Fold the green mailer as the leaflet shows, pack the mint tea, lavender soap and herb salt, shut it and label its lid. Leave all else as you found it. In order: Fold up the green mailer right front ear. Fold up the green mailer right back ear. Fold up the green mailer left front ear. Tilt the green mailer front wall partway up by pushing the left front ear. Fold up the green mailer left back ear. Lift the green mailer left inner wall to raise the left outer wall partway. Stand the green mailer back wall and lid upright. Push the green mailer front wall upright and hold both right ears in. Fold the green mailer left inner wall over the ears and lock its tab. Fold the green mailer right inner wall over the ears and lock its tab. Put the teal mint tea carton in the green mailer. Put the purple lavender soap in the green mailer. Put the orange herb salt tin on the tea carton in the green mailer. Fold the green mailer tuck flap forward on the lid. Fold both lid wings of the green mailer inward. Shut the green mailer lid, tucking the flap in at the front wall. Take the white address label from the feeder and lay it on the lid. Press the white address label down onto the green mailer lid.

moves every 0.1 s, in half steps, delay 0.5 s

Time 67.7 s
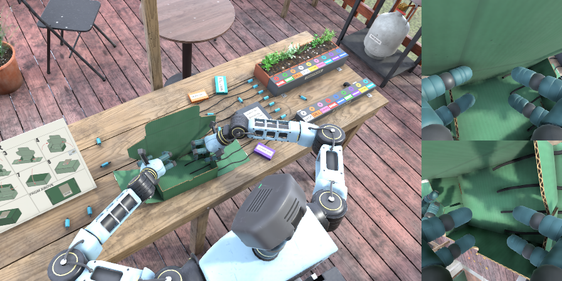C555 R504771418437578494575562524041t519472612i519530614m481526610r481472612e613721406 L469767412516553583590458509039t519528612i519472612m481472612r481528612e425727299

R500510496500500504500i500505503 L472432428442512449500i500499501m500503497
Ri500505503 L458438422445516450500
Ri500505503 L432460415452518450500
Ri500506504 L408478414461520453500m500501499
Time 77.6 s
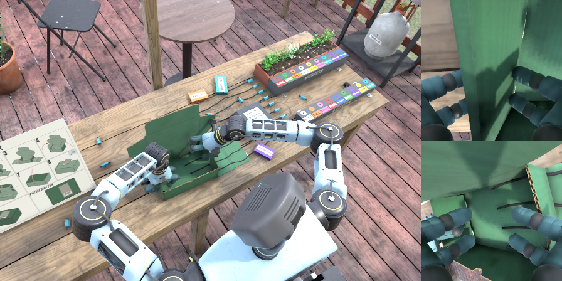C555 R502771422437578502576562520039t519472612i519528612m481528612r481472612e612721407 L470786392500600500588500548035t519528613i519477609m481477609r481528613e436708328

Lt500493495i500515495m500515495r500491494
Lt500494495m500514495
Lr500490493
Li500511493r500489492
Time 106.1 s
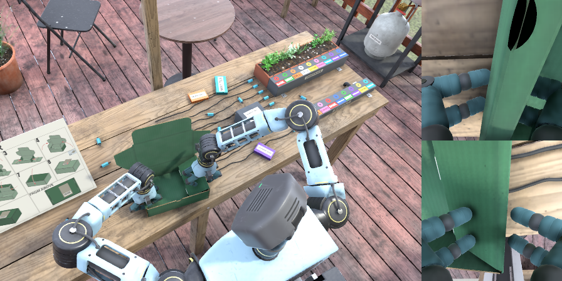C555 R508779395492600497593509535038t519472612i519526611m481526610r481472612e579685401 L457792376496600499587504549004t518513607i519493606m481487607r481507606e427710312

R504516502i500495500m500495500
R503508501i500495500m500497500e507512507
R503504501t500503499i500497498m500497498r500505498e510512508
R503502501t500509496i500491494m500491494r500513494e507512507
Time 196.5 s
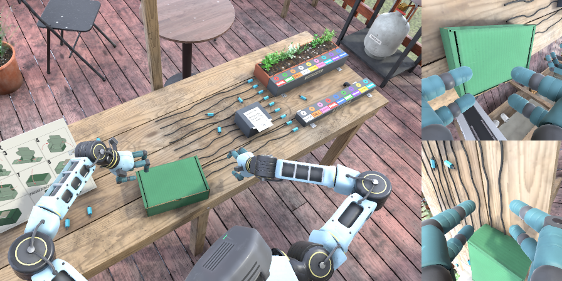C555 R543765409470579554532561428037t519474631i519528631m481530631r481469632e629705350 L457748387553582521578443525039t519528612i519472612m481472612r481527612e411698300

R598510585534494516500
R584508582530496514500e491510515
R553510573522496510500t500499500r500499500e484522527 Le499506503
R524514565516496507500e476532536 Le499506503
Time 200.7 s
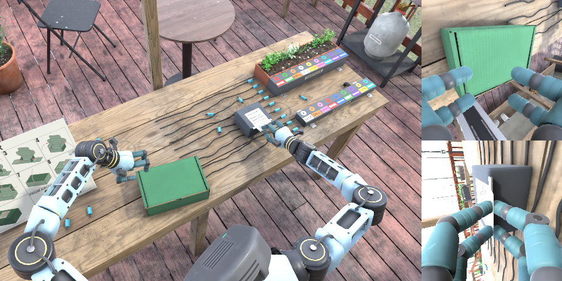C555 R577771456451537579519593468000t519496629i519506630m481506630r481496630e631719347 L457749388553582521578443525039t519528612i519472612m481472612r481527612e411698300

R481422458503512501500e514470470
R479446473e506478487 Le503498501
hold
hold
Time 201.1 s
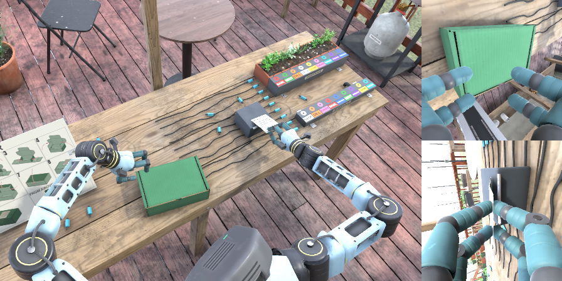C555 R581761447458537583517593467000t519496629i519506630m481506630r481496630e637717338 L457748387553582521578443525039t519528612i519472612m481472612r481527612e411698300

hold
hold
R461496475497500499500 L506502506501502502500
R421494453492502498500 L513506518502504503500
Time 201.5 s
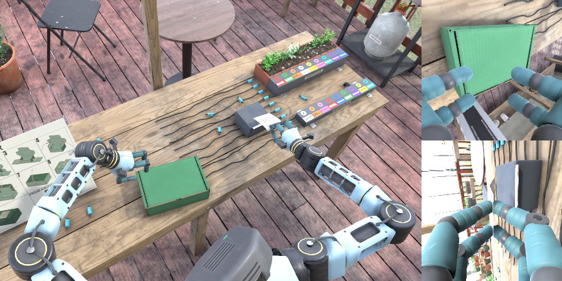C555 R579750441463536586514593467000t519496629i519506630m481506630r481496630e641711331 L457748387553582521578443525039t519528612i519472612m481472612r481527612e411698300

R391492439488502496500 L518508524504506502500
R383492434487502494500 L520508528504506502500
R383492434489502493500 L521508527505506504500
R383492434488502496500e461558558 L521508527503506505500
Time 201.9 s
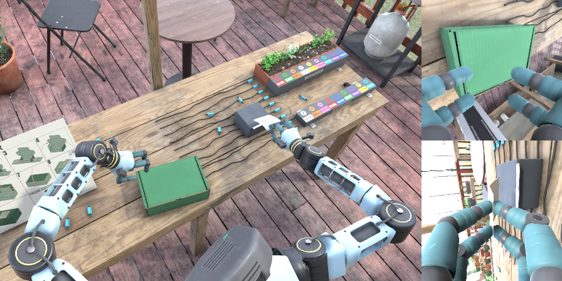C555 R579749440463536586514593467000t519496629i519506630m481506630r481496630e641710331 L457748387553582521578443525039t519528612i519472612m481472612r481527612e411698300

R383492434488502496500e452564566 L521508527503506505500
R383494434488502496500 L521510527503506505500
R383492434488502496500 L521510527
R383492434488502496500 L520508525505504504500
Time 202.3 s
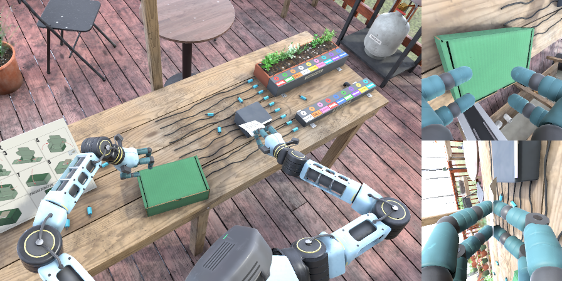C555 R561749430465543584516590460000t519496629i519506630m481506630r481496630e639713335 L460750392552583521580444522039t519528612i519472612m481472612r481527612e414699305

R382492432487502494500 L520508525505506504500
R382492432487502494500 L520508525505506504500
R385492433487502494500 L521508527504506502500
R385492433488502496500t500518489e364518554 L521508527504504502500
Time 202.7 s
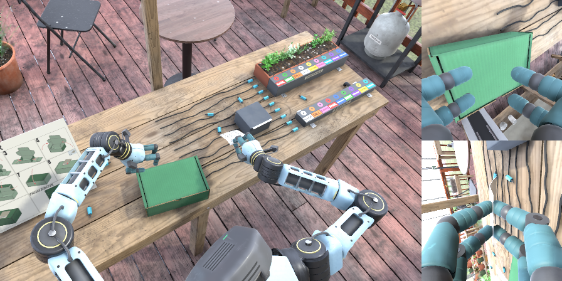C555 R540748419468550581518587454000t519496629i519506630m481506630r481496630e631723346 L464752397551584520582446517039t519528612i519472612m481472612r481527612e419700310

R383492434488502496500e364488550 L521508527505504504500
R382492432488502496500e366456546 L521508527503506505500
R382492432488500496500e372438537 L521508527503506505500
R391492436490500495500e379426526 L520508525503506505500
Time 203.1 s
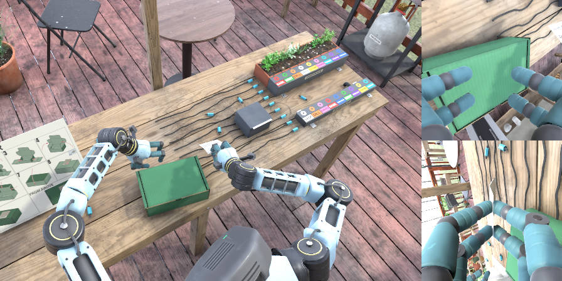C555 R520747408471557577520582447000t519496629i519506630m481506630r481496630e613733359 L467753402549585520584448513039t519528612i519472612m481472612r481527612e424701315

R427494456492500495500e419444513 L515504517
R464496476
hold
R501498497
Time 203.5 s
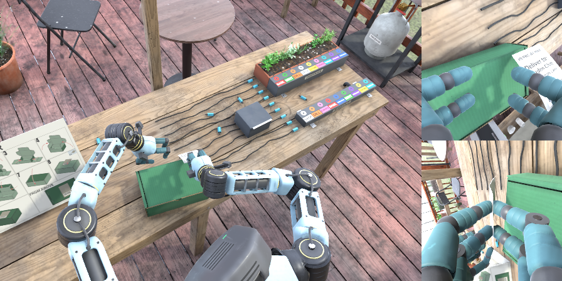C555 R499746397474563573521577440000t519495629i519505630m481506630r481496630e589733369 L471755407548585520586449510039t519528612i519472612m481472612r481527612e430703320

hold
hold
hold
R502498499
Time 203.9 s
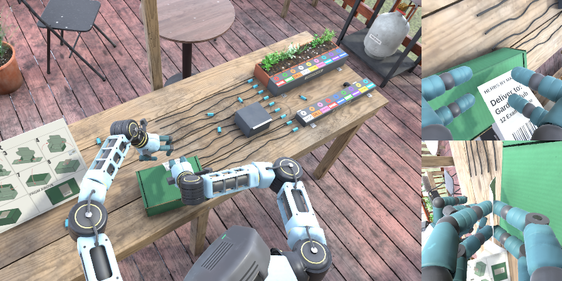C555 R487745390476567570523575437000t519495629i519505630m481506630r481496630e573723372 L473756410547586520587451507039t519528612i519472612m481472612r481527612e436704323

R504500500 L501498497
hold
hold
hold
hold
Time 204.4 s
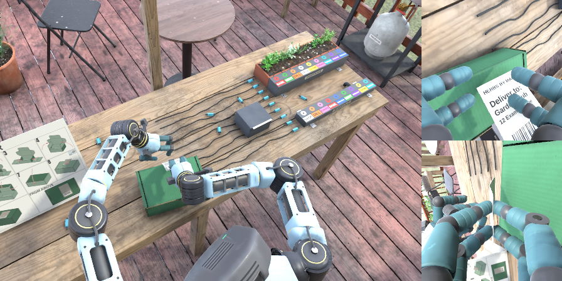C555 R487745390475567570523574437000t519495629i519505630m481506630r481496630e573723372 L473756410547586520587451507039t519528612i519472612m481472612r481527612e436704323

R503528489e506496501 L500498496
R506556480e508490502 L507500496
R509574473e511492503 L540514492
R512574471498500501500e509506499 L576532490
R512568471e505518497 L590548486
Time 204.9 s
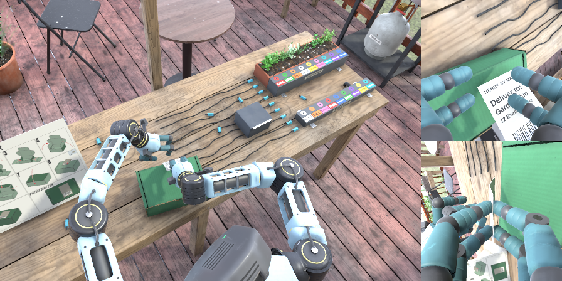C555 R488745390475567570523574437000t519495629i519505630m481506630r481496630e573723372 L473756410547586520587451507039t519528612i519472612m481472612r481527612e436704323

R511560472e501514497 L583554486
R506540480e500502500 L556558484
R503520489e497500499 L528554485
L511536488
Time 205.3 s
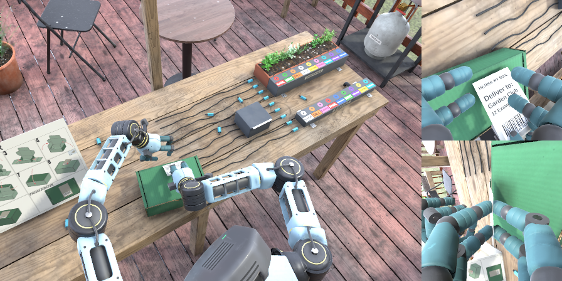C555 R488753387475566571523575438000t519495629i519505630m481506630r481496630e574722372 L475757410547586520587451507039t519528612i519472612m481472612r481527612e436704323

hold
Lm500496503
Lm500495504
Rt500518490m500469477r500533475 L501506497m500494505
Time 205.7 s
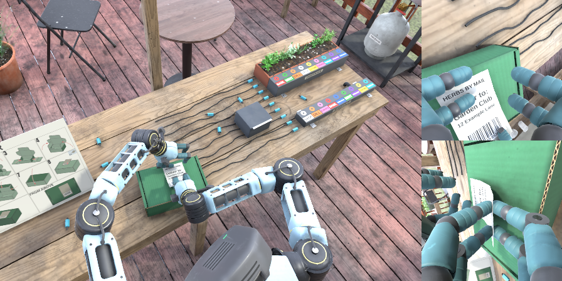C555 R490764383475567570522574437000t519495629i519505630m481506630r481496630e575724372 L489766408547586520587451508039t519528612i519472612m481472612r481527612e439707325

Rt500514493i500476485m500475484r500526483 Lm500493505
R502496499t500505498i500491496m500491496r500510496 Li500499501m500492506
Rt500499500i500501500m500501500r500499500 Lm500491506
R501494497t500497500i500503500m500503500r500497500 Lm500490507
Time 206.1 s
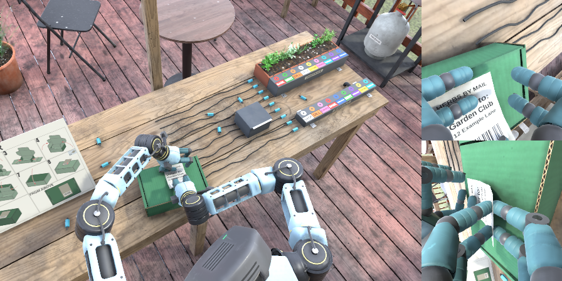C555 R490764383475567570522574437000t519495629i519506630m481506630r481496631e575724372 L490770407547586520587451507038t519528612i519473612m481476609r481527612e439708325

R501494497t500495500i500505500m500505500r500495500 Lm500489507
R502494496t500488500i500512500m500510500r500487499 Li500498501m500488507
R502496496t500490501i500513500m500510500 Li500499500m500487507
R503496493i500512500m500507500r500492500 Lm500486507
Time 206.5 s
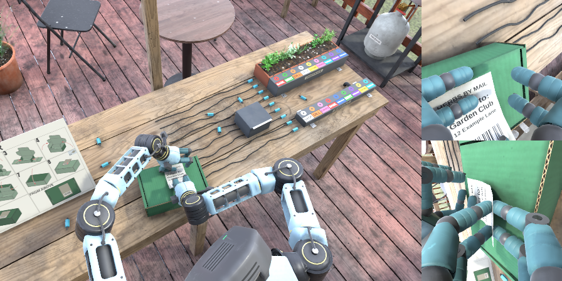C555 R490764383475567570522574437000t519495630i519506630m481506630r481495631e575724372 L490770407547586519587451507038t519528612i519473612m481476609r481527612e439708325

Ri500508499m500503500 Lm500485507
R504496491 Lm500484507
R505496490 Lm500483507
Ri500503500e496492500
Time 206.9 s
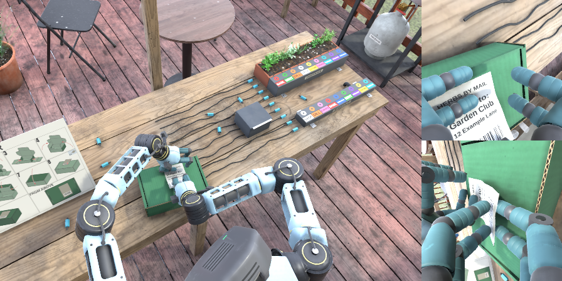C555 R490764382475567570522574437006t519489630i519512631m481512631r481489631e575724372 L490769407547586519587451508039t519528612i519472612m481476610r481527612e439708325

R505496492i500502500 Lm500482507
R505496492r500501500e494482501 Lm500481507
R505496492i500501500e494480501 Lm500480507
Ri500500501e497482502 Lm500479507
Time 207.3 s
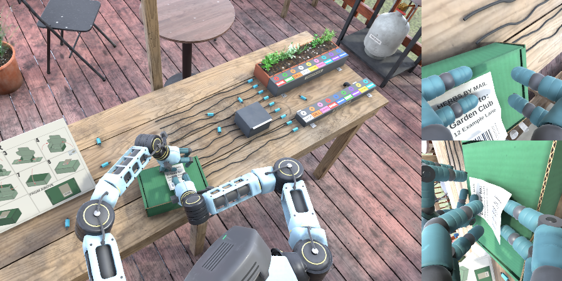C555 R490763382475567570522574437022t519482631i519521631m481518631r481481631e575724372 L490769407547586519587451508039t519528612i519472612m481476611r481527612e439708325

R503496493i500499500 Lm500479506
R503496493 Lm500478506
Ri500498499 Lm500478506
R501498497i500498500 Lm500478506
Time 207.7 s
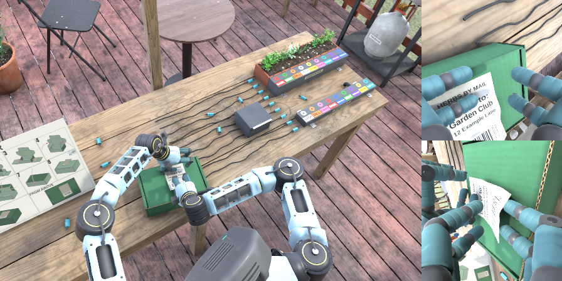C555 R490763382475567570522574437023t519482631i519522631m481518631r481481631e575722372 L490769407547586519587451508039t519528612i519472612m481476611r481527612e439708325

Ri500498500 Lm500477506
hold
R501500497i500499500
Lm500476506
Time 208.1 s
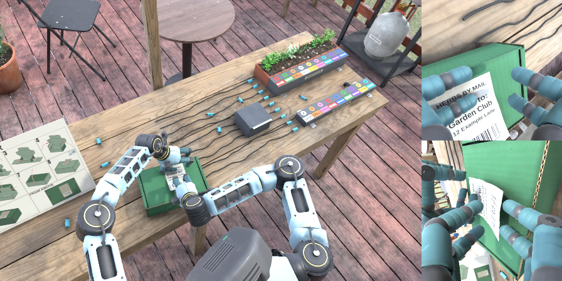C555 R491762381475567570522574437022t519482631i519521631m481518631r481482631e574720372 L490769407547586519587451508039t519528612i519472612m481475611r481527612e439708325

R499500498
Lm500475506
hold
hold
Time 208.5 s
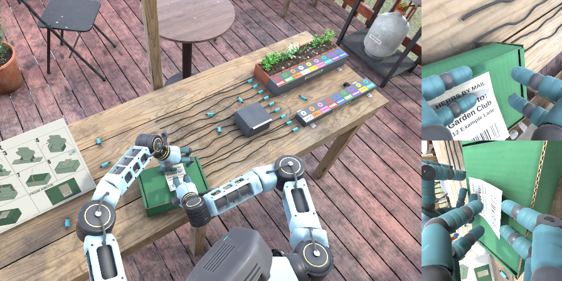C555 R491762380475567570522574437020t519482631i519519631m481518631r481482631e574720372 L490769407547586519587451508039t519528612i519472612m481474611r481527612e439708325

hold
hold
R497500499 Lm500475506
hold
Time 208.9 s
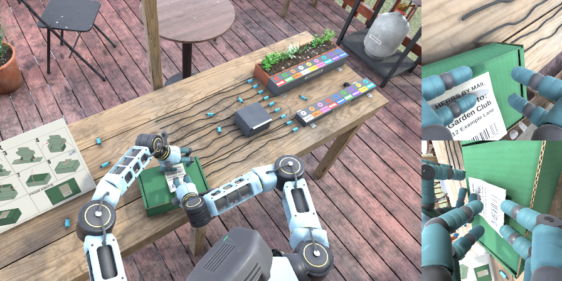C555 R491762380475567570522574437020t519482631i519518631m481518631r481482631e574720372 L490769407547586519587451508039t519528612i519472612m481474611r481527612e439708325

hold
R498500501
hold
Lm500474506
hold
R501500497
R501498494
R503494489
R505490482
R516484469e498476501
R530480458e505448504
R552478451e519442504
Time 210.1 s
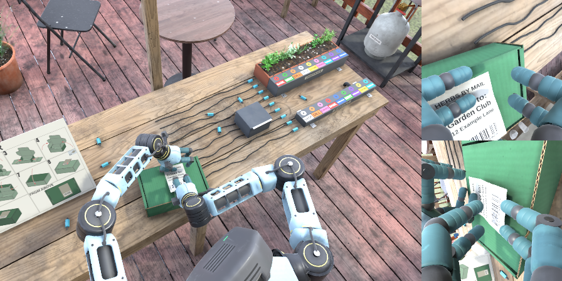C555 R491762380475567570522574437020t519482631i519518631m481518631r481482631e574720372 L490769407547586519587451508039t519528612i519472612m481474611r481527612e439708325

R565482452e528446499
R553488467e525462498
Re513480499
hold
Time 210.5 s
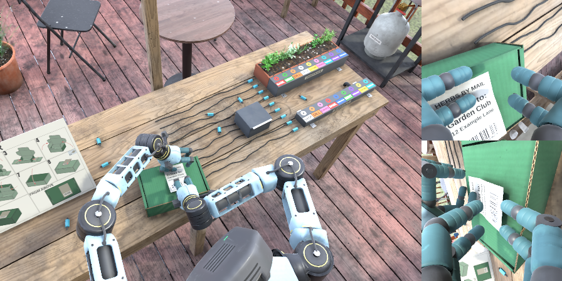C555 R492761377475567570522574437020t519482631i519518631m481518631r481482631e574719373 L490769407547586519587451508039t519528612i519472612m481473611r481527612e439708325

R500500500 Lm500474505
hold
Rt500493500i500506500m500506500r500493500 L496510498
Rt500485500i500515500m500515500r500485500 L500496488499498503500
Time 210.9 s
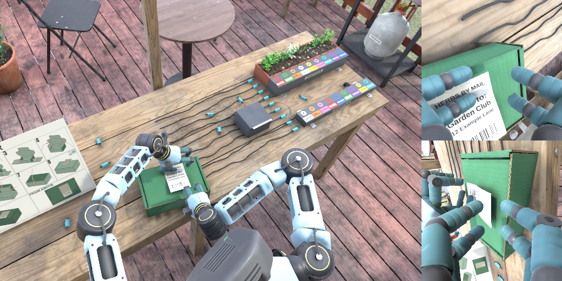C555 R502757369474567570522575437020t519482631i519518631m481518631r481482631e578709373 L490769407546586519587451508039t519528612i519472612m481473611r481527612e439708325

Rt500486500 L503482475495492508500
Rr500490500 L512484448488482519500
L522498425482474528500
L524522419481472531500m500484499
L522542430482476528500m500487497
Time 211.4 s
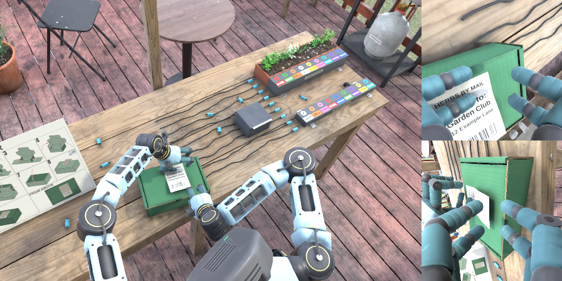C555 R503757369475567570522574437022t519481631i519519631m481519631r481481631e579708373 L491769407546586519587451508039t519528612i519472612m481473611r481527612e439708325

L512548455487484517500m500489496
L507550477m500488498
Lm500485500
Li500499501
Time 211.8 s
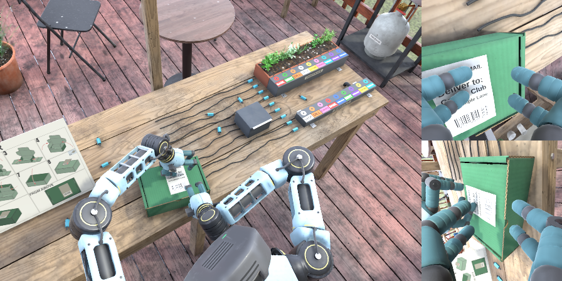C555 R502757369475567570523574437049t519467631i519533631m481532631r481468631e579708373 L492767400536592517590461519039t519528612i519472612m481464618r481527612e438700324

hold
L510524496501500497500i500496504m500479506
L510510496499500503500i500495505m500478506e512498504
L504498495496500509500i500494505m500477507e519490504
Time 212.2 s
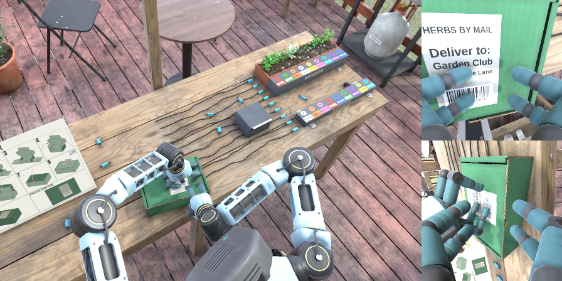C555 R503757369475567570522574437050t519467631i519533631m481533631r481467631e578708373 L494771391522597513592475532038t519528612i519473611m481473611r481527612e441695324

L484500489495498518500i500494505m500476507
L461510482493498523500i500495504
L456526483494498520500
L470540490496500512500
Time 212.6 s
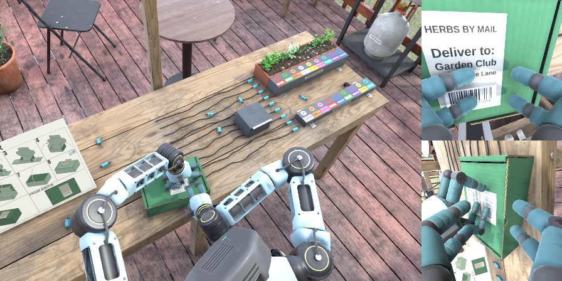C555 R502757369475567570523574437050t519467631i519533631m481533631r481467631e578708373 L493772391521597512592476532036t519528612i519475609m481475609r481527612e441695324

L483540496499500506500
hold
Li500493504
L493532500500500500500i500491505m500475507
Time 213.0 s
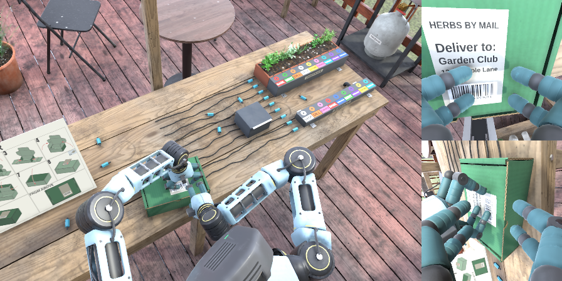C555 R503757369475567570522574437050t519467631i519533631m481533631r481467631e579709373 L492772390511599508593486533040t519528612i519472613m481471613r481527612e445692325

L493530500496500509500
L493530500493500519500i500489506m500474508
L492530498495500518500t500501500i500489506m500474507r500501501
L490532499t500502501i500490505m500474506
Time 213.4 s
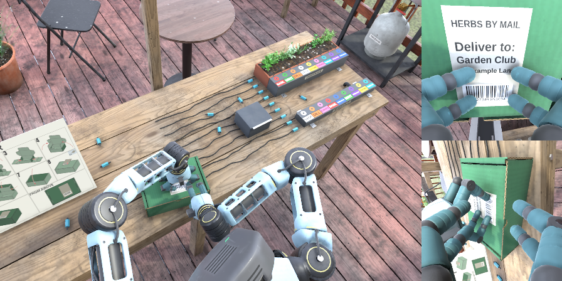C555 R503757368475567570522574437050t519467631i519533631m481533631r481467631e579708373 L489773388504600506594494534035t519528612i519476610m481475609r481527612e446692325

Li500491504r500503503
L487528499t500503503m500476505
L485516502t500504503r500504504
L483502511501502497500i500493503r500504504
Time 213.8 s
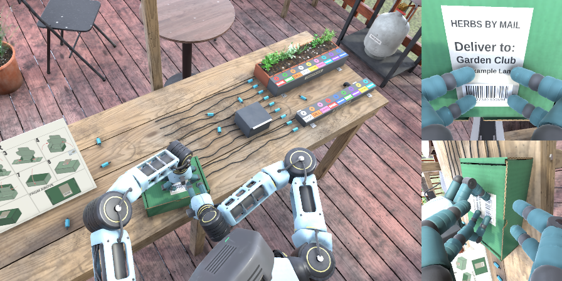C555 R503757369475567570522574437050t519467631i519533631m481533631r481467631e579709373 L489773388498600504594500534036t519526611i519474611m481473611r481526611e450693326

L478500533m500478503r500504503
L474504552i500497500m500481502r500503503
L479520549t500498500i500501500m500497501r500497500
L488534534503502501500t500495497i500508497m500508497r500492496
